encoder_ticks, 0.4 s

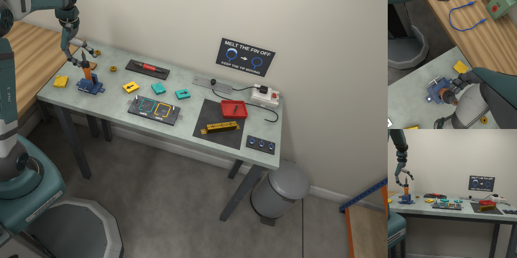R joints -31 24 92 64 -94, 500 225 155, 35 -49 -80, -45 66 -60, 67, tips 15 6 124, 24 88 125, 7 87 126. Torso joints 533. Base. Camera 23 -530 860, 55 27 -79, 59 -79 14
1694,2317,3098,2775,981,67,15,6,124,24,88,125,7,87,126,533,0,0,2048

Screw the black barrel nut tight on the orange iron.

1696,2270,3169,2751,374,65,15,8,124,24,86,125,7,86,126,533,0,0,2048
